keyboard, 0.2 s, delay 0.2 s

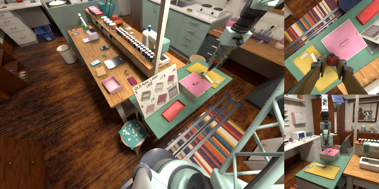R 572 495 625, 0 100 -1, -98 0 17, 32. Base. Camera 1565, 0 83 55, 100 0 0

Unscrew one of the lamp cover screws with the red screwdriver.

> r1 w1 q18 x32
